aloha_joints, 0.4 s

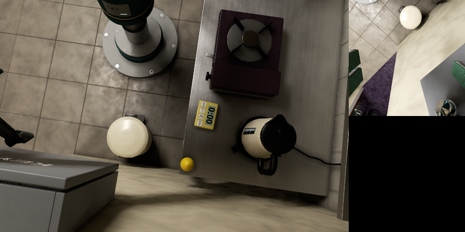R joints 2 2 92 0 87 -136, 712 -29 491, 6 0 -100, 73 68 4, 164. Torso joints 176. Camera 750 362 1136, -11 -1 -99, -15 99 0
[0.043, 0.030, 1.613, 0.000, 1.512, -2.366, 1.00, 0.176]

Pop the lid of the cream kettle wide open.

[-0.003, -0.009, 1.628, -0.002, 1.452, -2.233, 0.76, 0.176]
